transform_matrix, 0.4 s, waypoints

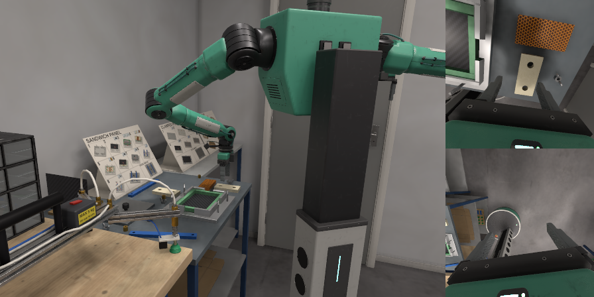R 285 -488 462, 0 0 -100, -35 -94 0, 110. L 460 170 76, -1 0 -100, 84 -54 -1, 72. Base. Camera -882 582 550, 93 -28 -24, -28 -96 2
right matrix: 0.938 -0.348 -0.005 0.285 -0.348 -0.938 0.003 -0.488 -0.005 -0.001 -1.000 0.462; gripper: 0.110
left matrix: 0.542 0.840 -0.015 0.460 0.840 -0.542 -0.001 0.170 -0.009 -0.012 -1.000 0.076; gripper: 0.072
base: 0.000 0.000 0.000

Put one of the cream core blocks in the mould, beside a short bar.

right matrix: 0.938 -0.348 -0.004 0.285 -0.348 -0.938 0.003 -0.489 -0.004 -0.001 -1.000 0.461
left matrix: 0.542 0.840 -0.012 0.477 0.840 -0.542 -0.001 0.155 -0.007 -0.010 -1.000 0.076
